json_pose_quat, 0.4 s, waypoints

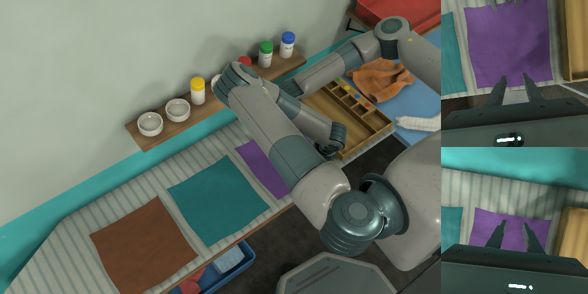R 603 28 45, 21 2 -98, 11 -99 0, 45. L 410 13 45, 21 2 -98, 11 -99 0, 46. Base. Camera -121 665 1312, 49 -29 -82, -49 -87 2
{"right": {"position": [0.603, 0.028, 0.045], "rotation": [0.007, -0.993, -0.055, -0.105], "gripper": 0.045}, "left": {"position": [0.410, 0.013, 0.045], "rotation": [0.005, -0.993, -0.054, -0.104], "gripper": 0.046}, "base": [0.000, 0.000, 0.000]}

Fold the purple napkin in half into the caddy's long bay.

{"right": {"position": [0.604, 0.033, 0.014], "rotation": [0.005, -0.994, -0.044, -0.103]}, "left": {"position": [0.411, 0.019, 0.015], "rotation": [0.002, -0.994, -0.042, -0.106]}}
